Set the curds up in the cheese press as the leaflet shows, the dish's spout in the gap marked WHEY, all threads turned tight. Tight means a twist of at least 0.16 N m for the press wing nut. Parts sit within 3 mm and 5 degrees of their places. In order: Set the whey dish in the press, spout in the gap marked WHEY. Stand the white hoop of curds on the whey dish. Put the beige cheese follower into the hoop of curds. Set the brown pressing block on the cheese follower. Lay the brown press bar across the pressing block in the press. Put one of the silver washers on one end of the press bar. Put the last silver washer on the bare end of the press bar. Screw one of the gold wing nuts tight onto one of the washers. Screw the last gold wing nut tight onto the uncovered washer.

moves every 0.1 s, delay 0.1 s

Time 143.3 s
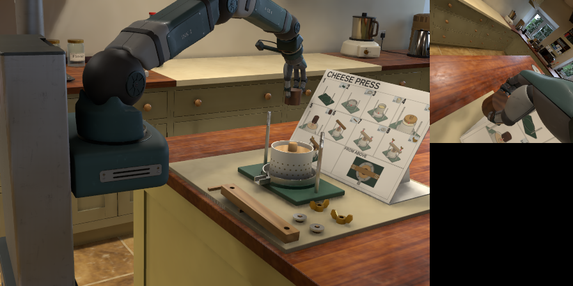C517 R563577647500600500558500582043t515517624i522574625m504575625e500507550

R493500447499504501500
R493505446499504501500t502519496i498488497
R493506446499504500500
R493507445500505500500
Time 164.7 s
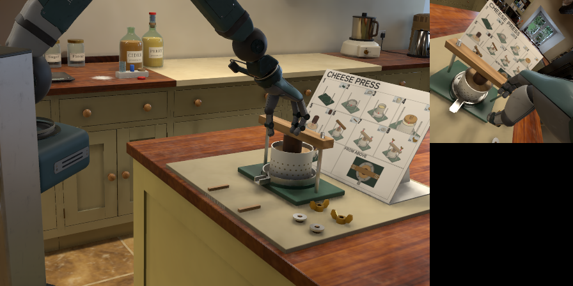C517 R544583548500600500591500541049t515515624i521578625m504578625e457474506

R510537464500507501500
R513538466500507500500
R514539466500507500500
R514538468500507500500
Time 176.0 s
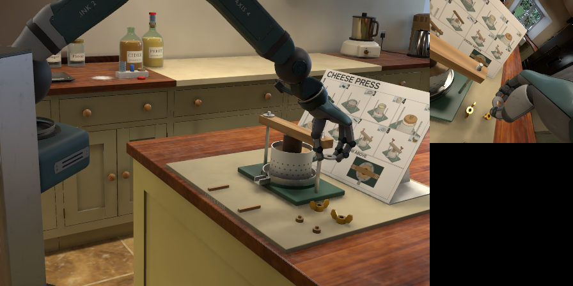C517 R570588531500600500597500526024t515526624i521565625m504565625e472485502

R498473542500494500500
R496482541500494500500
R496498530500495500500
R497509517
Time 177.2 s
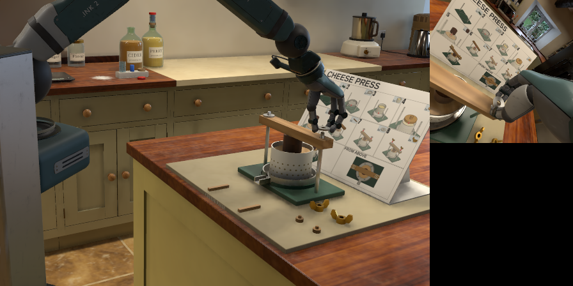C517 R569579552500600500593500537024t515526624i521565625m504565625e470486509

R499508499
R500508499
R500507499
Rt499509498
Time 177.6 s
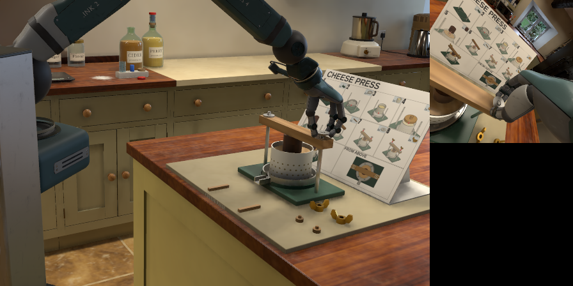C517 R569582552502600502594498535024t515526624i521565625m504565625e471486509

R500500500
hold
hold
hold
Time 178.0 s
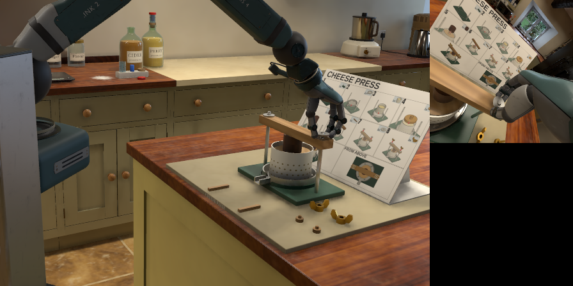C517 R569583552502600502594498535024t515526624i521565625m504565625e471486509

Rt500504499i500498499m500498499
R500501500t499500500i500500501m500499500
R500500500t500498500i500502500m500502500
R500497500t500496500i500504500m500504500
R501489497t500492500i500509500m500510500
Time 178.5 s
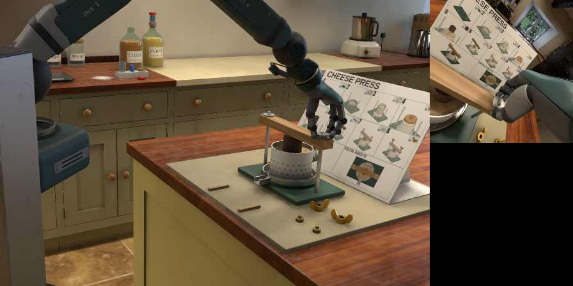C517 R569583552502600502594498535026t514525625i521566626m504566626e471487509

R502484493498499500500i500508500m500510500
R504489481495497499500t501496500m500506500
R507500469493495498500
R510511462491494497500
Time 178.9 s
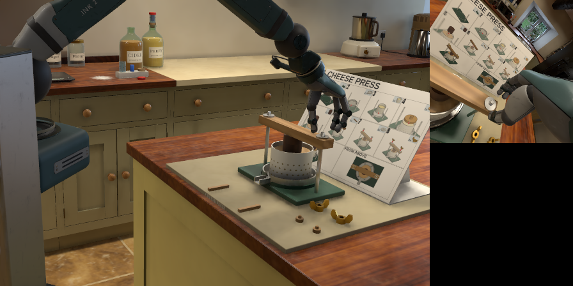C517 R570578548502600499593498537043t515518625i521575626m504576625e470485508

R511519461491494496500
R511524460491494496500
R509527462491495497500t500501500
R508534466492495497500
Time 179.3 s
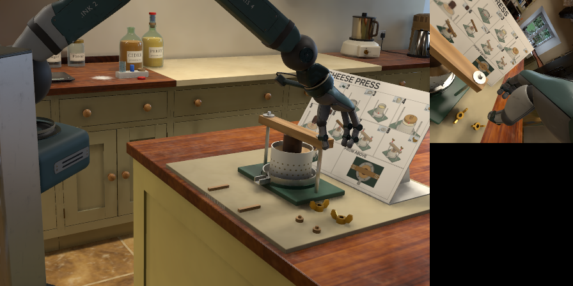C517 R574585532508599487589499545043t515518624i521575626m504576625e473486503

R507542472494496497500
R505548481496498498500
R503549489498499499500
R501540496
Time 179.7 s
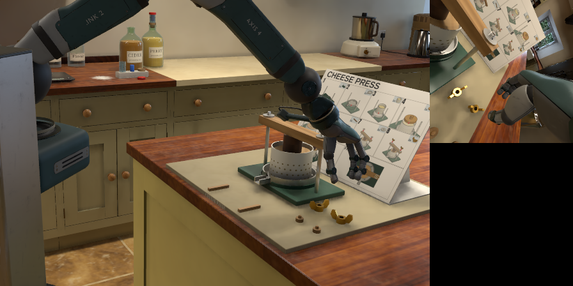C517 R577601520512597479587500550042t515518624i521575626m504576625e480494500

R500528499
R499514500
R499505500
R500500500
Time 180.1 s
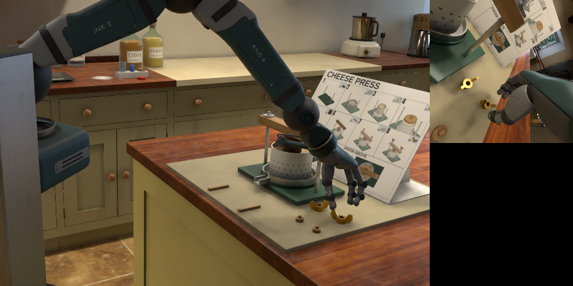C517 R577614519513597478587500550042t515519624i521575626m504576625e485501501

hold
hold
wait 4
R500508501t500505500i500495500m500495500
R500517501
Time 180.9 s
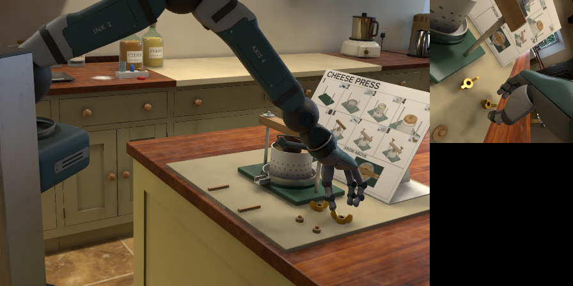C517 R577614519513597478587500550042t515519624i521575626m504576625e485501501

R500521501t500505500i500494500m500495500
R500518500t500504500i500494500m500495500
R500510500t500504500i500494500m500495500
Rt500504500i500494500m500495500
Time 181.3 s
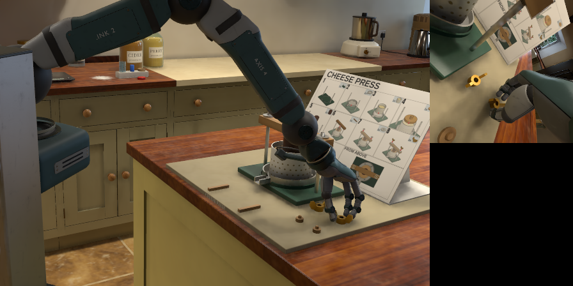C517 R577622520512597478587500550029t516524625i521568626m504569625e487506501

R500500500t500504500i500494500m500495500
Rt499505500i500494500m500495500
Rt499505500i500494500m500494500
Rt500505500i500498500m500494500
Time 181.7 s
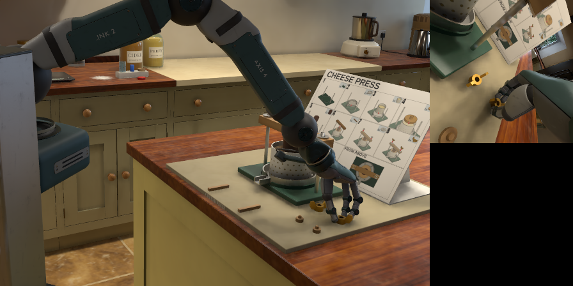C517 R577622520513597478587500550018t515529625i521561626m504563626e487507502

Rt500500499m500494500
Rt501506498i499495498m501498499
Rt501514496i499489497m501497498
Rt501518495i499488496m501497497
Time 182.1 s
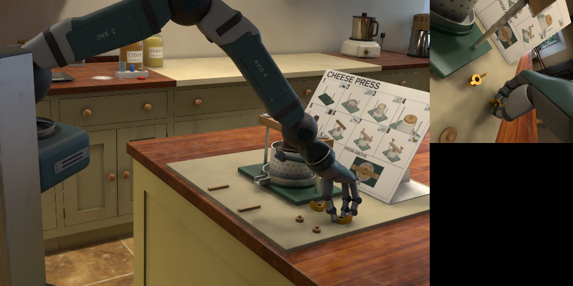C517 R577622520513597478587500550015t515529624i521559626m504559626e487507501

R500499500
R500492500m500495498
R500483500
R499470501
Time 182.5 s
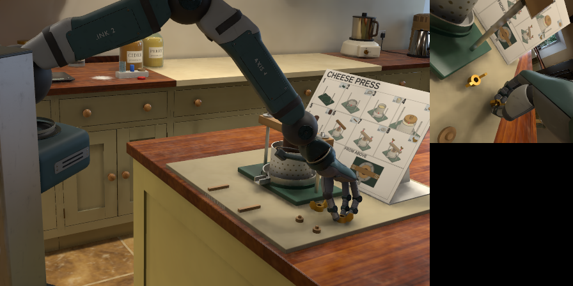C517 R577620520513597478587500550013t514531624i521558626m504560625e487506501

R499460502
R498453505500499500500t503517495
R497452510500498500500t503519494i499488495m500494497
R495454517500497500500t503521493i499487495m500493497
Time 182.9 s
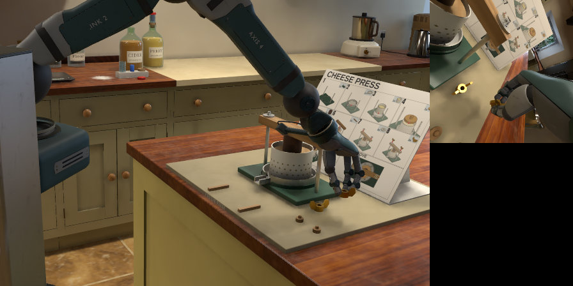C517 R577604521513597478586500551013t514531624i521558626m504560625e482496501

R493456524500496500500t503522493i499486495
R491461530500495500500
R490464535500494500500t503521493
R490466537500494501500
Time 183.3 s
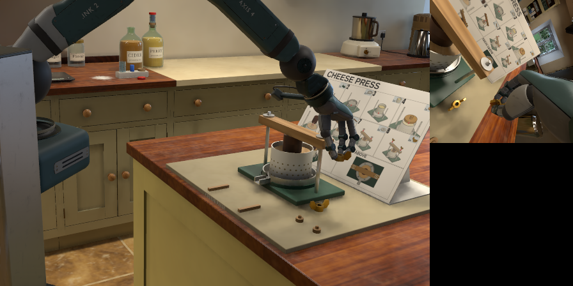C517 R574586531515597479583499556012t514532624i521558626m504560625e474487503

R490467539500494501500
R490473539500493500500
R490482537500493500500
R493497526
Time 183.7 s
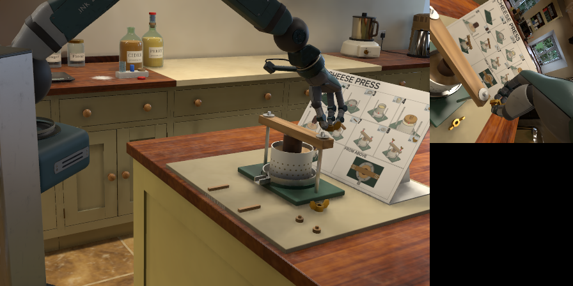C517 R570574547516597480577500564012t515532624i521558626m504560625e468483507

R496509514500498500500
R498511505
hold
hold
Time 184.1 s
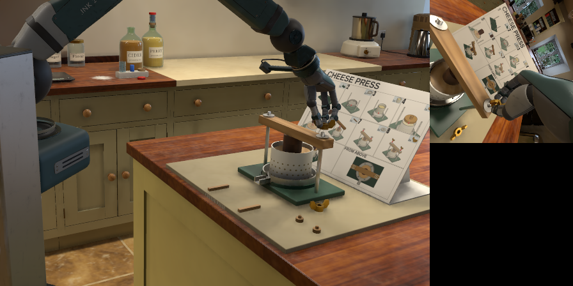C517 R568576552517597481575500566012t515532624i521558626m504560625e468484510

hold
hold
R500500500500500500500
R500500500501501500500
R500501500503503499500
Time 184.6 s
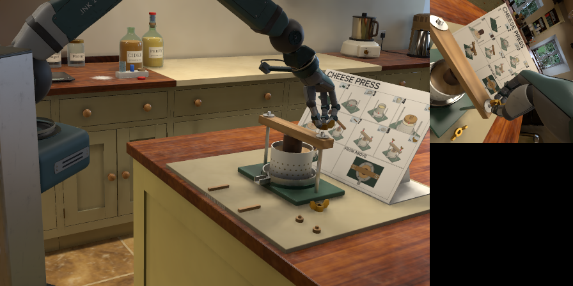C517 R568576552517597481575500566012t515532624i521558626m504560625e468484510

R500503500504503499500
R500504499503503499500
R500504499502502499500
R500506500502501499500
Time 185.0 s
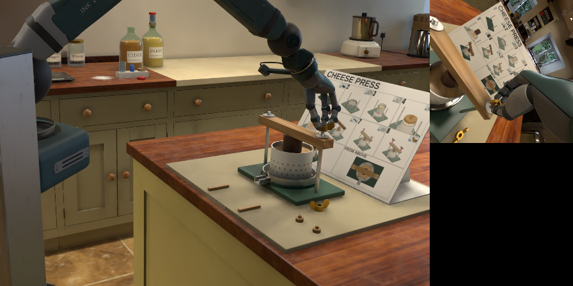C517 R568577552518597485578496563012t515532624i521558626m504560625e468484510

R500505500
R500503500
R500501500500500500500
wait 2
Rt501511497i499493497m500497499
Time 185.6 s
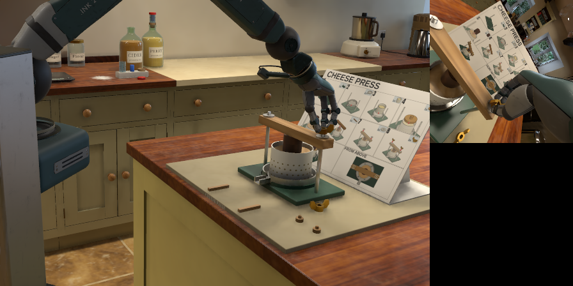C517 R568579552518597486578494562012t515532624i521558626m504559625e468484510

R503500500500501501500t501500500i500499500m500499500
R516498500502504502500t500498500i500502500m500502500
R526497502503506503500t500497500i500504500m500504500
R519498507504506504500t498495499i500514500m500511500
R505501512504505504500t495490497i500523499m500520500
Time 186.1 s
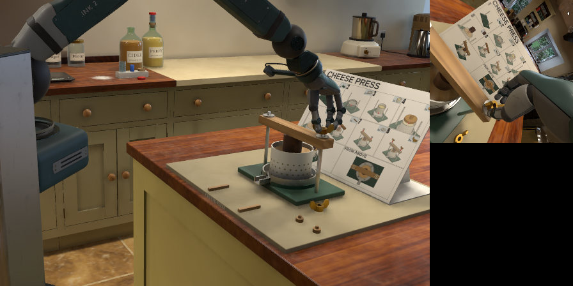C517 R572578553515598487581496558027t520518626i521560626m504561625e471487510

R500501517505505504500t493485497i500528500m500523501
R502500520505505504500t496485497m500520500
R508500519504505504500t498488499m500513500
R515501514504506504500t502495499i500503499
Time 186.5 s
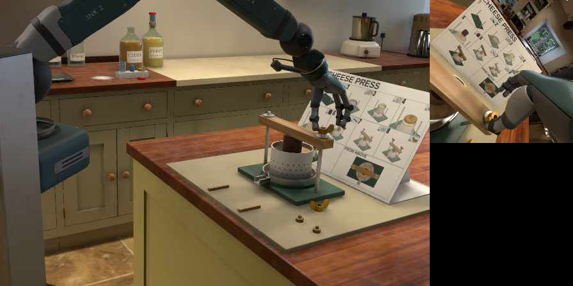C517 R573578558508599492585498552073t512499623i521588626m504585626e473490513

R521501506505508504500t503500501
R524501499505510503500t504503501
R522500490504509502500t503506501
R518500484502507501500t501507501
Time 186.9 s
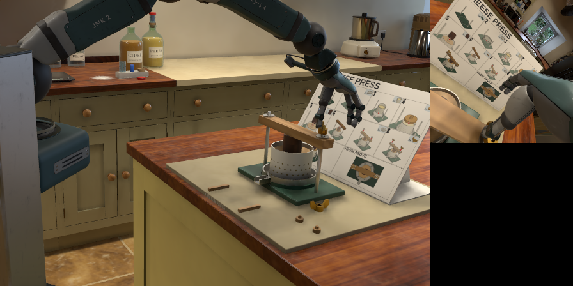C517 R581579562501600498591500542084t515492623i521591625m503591626e478498515

R511500479501505500500t499507501m501500500
R503500477500504500500t497506501
R494500479500503500500t496505501
R487500483t495502500
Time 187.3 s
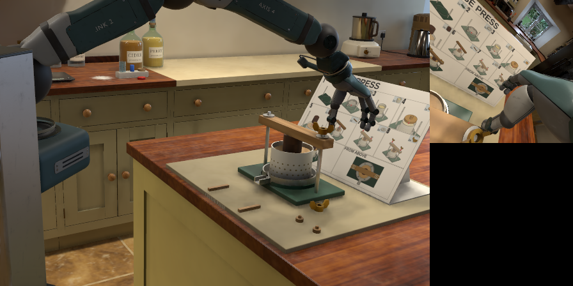C517 R585579554500600500594500534075t519501624i521591625m504592626e481499512

R481500490
R478500498500499500500t496498500
R479500508500497500500t498496500
R482500515500496500500t500495500
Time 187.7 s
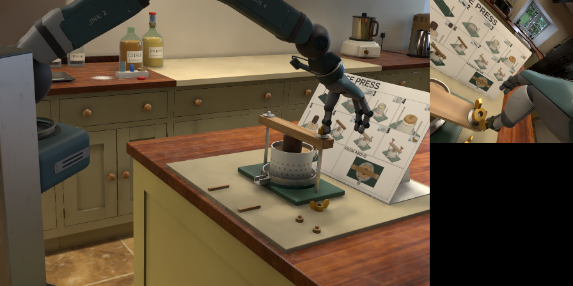C517 R579579550500600500594500533071t513505625i521591625m504592626e476492509

R489501520500496500500t502495499
R497500522500497500500
R506500521500498501500t504497500
R513500518500498500500
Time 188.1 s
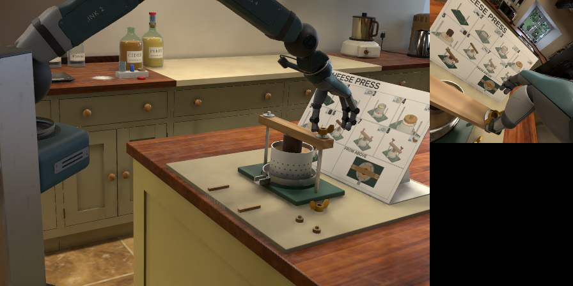C517 R574579557500600500592500538077t511500624i521591625m504592626e474491512

R519501510500500500500t505501501
R521501502t504504501
R521500492500502500500t503506501
R517500486500503500500t501507501
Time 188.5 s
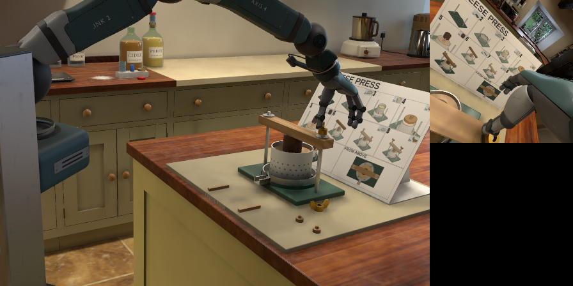C517 R581579561499600500592501539081t516496624i521591625m504592626e479498514

R511499480500504499500t499507500
R503500477500503499500t497505500
R494500479500502500500t496503500
R487500483500502500500t495500500
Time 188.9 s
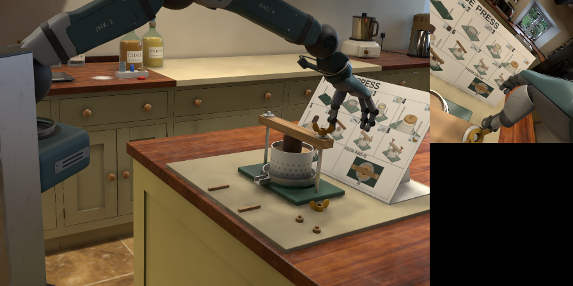C517 R585579554500600500594500535073t519503624i521591625m504592626e481499512

R481500491t495498500
R478500498500499500500
R479500507500497500500t497495499
R483500515500497500500
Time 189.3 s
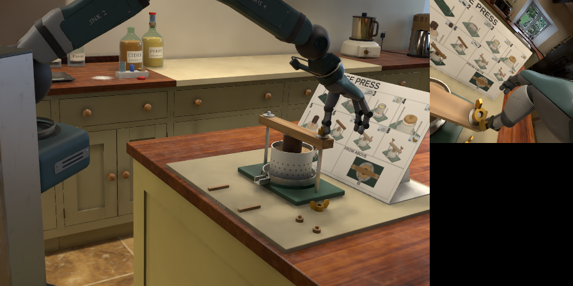C517 R579579550500600500594500533071t514505625i521591625m504592626e476492509

R489501520500496501500t501495499
R497500523500496501500t502496500
R506500521500497500500t504497500
R513500517t505499501
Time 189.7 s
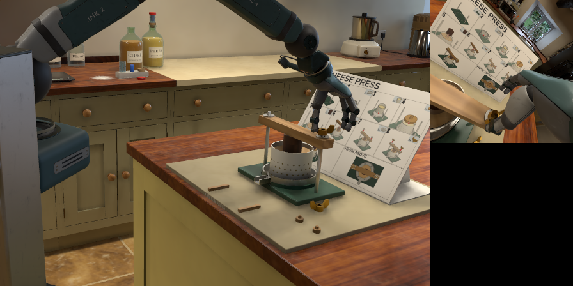C517 R574579557500600500592500538077t511500624i521591625m504592626e474491512

R518501510t505501501
R521501502500501500500t504503501
R521500493500502500500t503505501
R517500486500503500500t501506501
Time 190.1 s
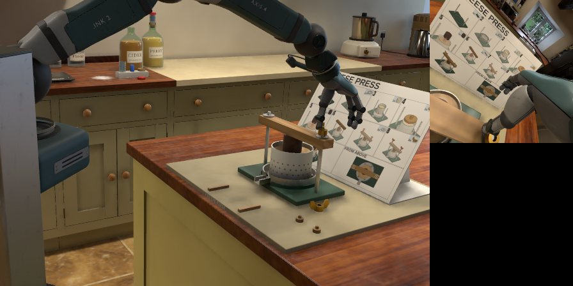C517 R581579561500600500592501539081t516496624i521591625m504592626e479498514

R509500481500504499500t499506501
R502500479500503499500t497505500
R499499486500502500500t495504500
hold
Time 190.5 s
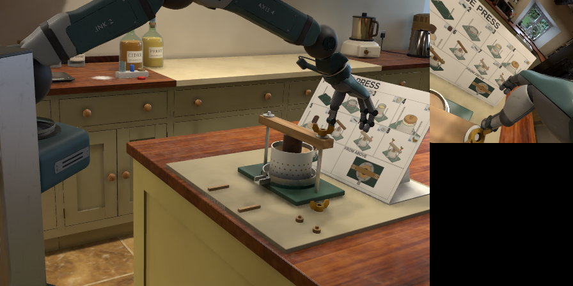C517 R585579555500600500594500535074t520502625i521591625m504592626e480499512

R500500500500500500500t495499500
Rt496498499
R499500500t497497499
hold
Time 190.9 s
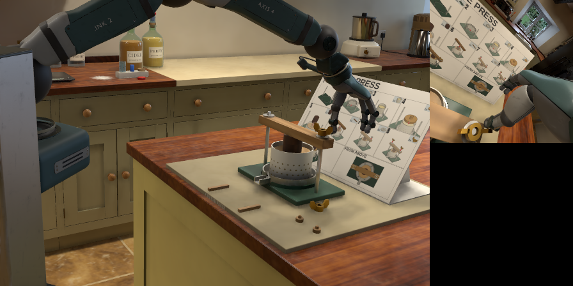C517 R585579553500600500594500534072t516504625i521591625m504592626e480499511

Rt497496499
Rt497496500
Rt498496500
Rt498496500
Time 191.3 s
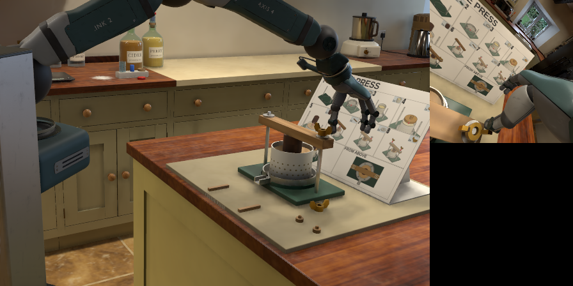C517 R585579553500600500594500534074t514503624i521591625m504592626e480499511

Rt499497500
hold
Rt500497499
R495499495
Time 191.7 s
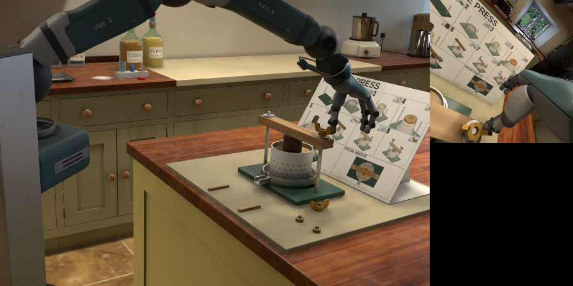C517 R585580553500600500594500534076t514501625i521591625m504592626e480499511

R490498489500501500500
R484498490t500497499
R479499495500499500500
R479500505500498500500t500497500
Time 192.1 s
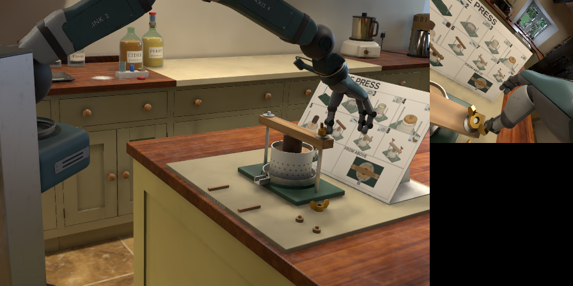C517 R582579550500600500594500533075t514501624i521591625m504592626e478494510

R481500513500497500500t501497500
R488501519500496500500
R495501522500496500500t503499500
R503501521
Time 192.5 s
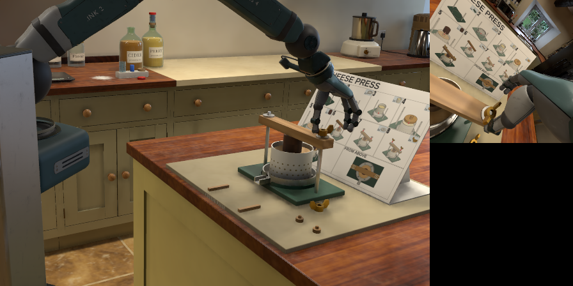C517 R574579554500600500593500537077t513499624i521591625m504592626e474490511

R511500519500498500500t504501501
R517500513500499500500t504502501
R521500505500501500500t503504501
R521500495500502500500t502505501
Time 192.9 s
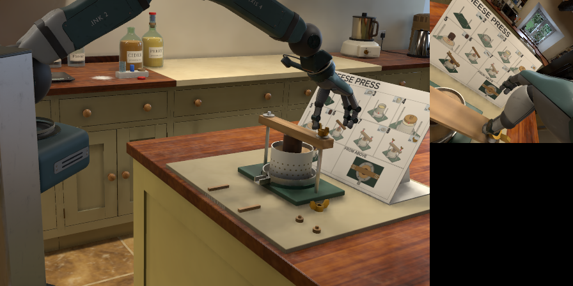C517 R578579562500600500592500540080t515496624i521591625m504592626e477496514

R518500487500503500500t501506501
R512500482500503500500t499506500
R506500478500504499500
R497500478500503499500t496504500
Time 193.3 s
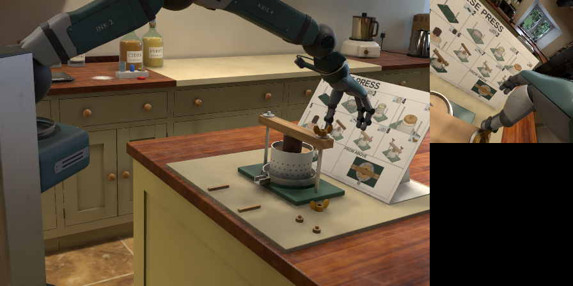C517 R585579558500600500593501537076t519500625i521591625m504592626e481501513

R489500481500502500500t495501500
R483500488t495499500
R479500495500499500500t495497500
R479500505500498500500t497495499
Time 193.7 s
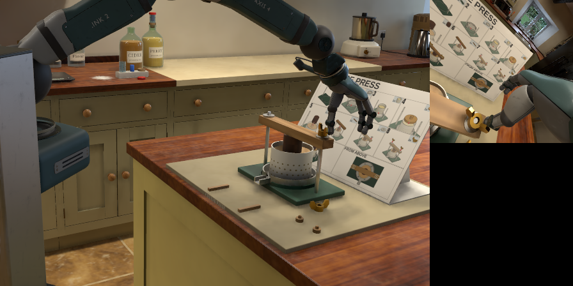C517 R582579550500600500594500533070t516506625i521591625m504592626e478495510

R481500513500497500500
R488501515500497500500t501494499
R495500514500498500500
R500500512500498501500t503496500
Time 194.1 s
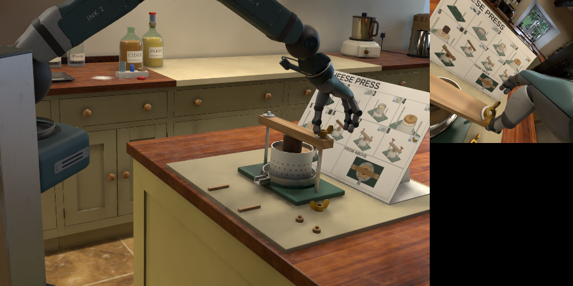C517 R575580554501600500593500537074t511502624i521591625m504592626e474490510

R502500511t505498501
R502500508t508500501
Rt511503501
R501500502t514505502
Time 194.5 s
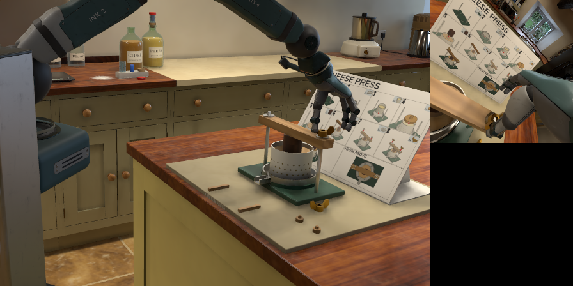C517 R575580557500600500592500539081t506495623i521591625m504592626e475492512

Rt516506502
Rt517506502
Rt519508502
Rt520509502
